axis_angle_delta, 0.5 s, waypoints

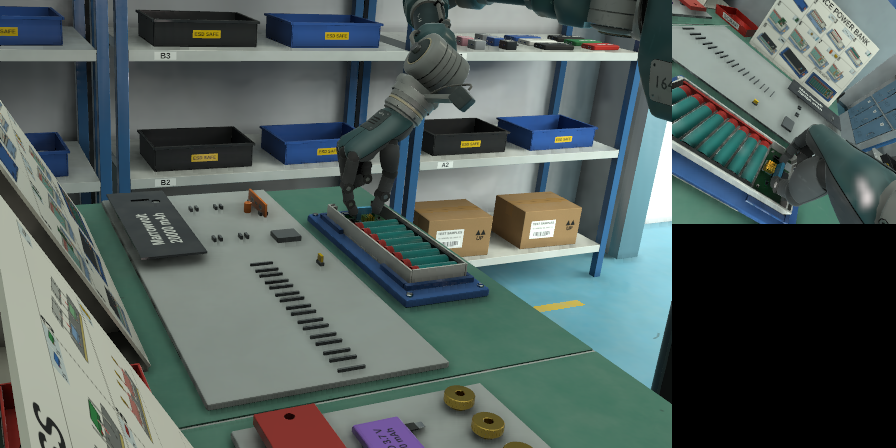R 458 -191 43, 1 2 -100, 100 0 1, 10, tips 16 30 124, 15 65 125, 6 45 63, -10 43 56, -22 42 51. Base. Camera 987 770 419, -42 -84 -35, -90 42 7

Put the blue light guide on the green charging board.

position: 0.0 0.0 -0.1; rotation: -0.09 0.80 -0.59 0.1; gripper: 1.5; thumb: 0.0 -0.3 0.0; index: 0.0 0.3 0.0; middle: 0.0 0.0 0.0; ring: 0.0 0.0 0.0; little: 0.1 -0.1 0.1
base: 0.0 0.0 0.0
